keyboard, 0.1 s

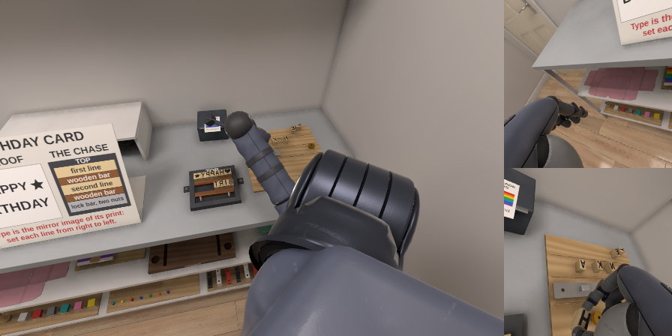R 0 563 568, 0 100 0, 42 0 91, 12, tips 15 27 124, 16 63 125, 7 45 63, -10 43 56, -22 42 51. L -600 554 1, 0 100 0, 87 0 -49, 96, tips 15 12 123, 21 -106 124, 4 -106 125, -13 -107 122, -28 -104 102. Base. Head -60 48. Camera 654, 0 75 67, 100 0 0

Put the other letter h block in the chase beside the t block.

R> a19 f1 s12 q6 x12
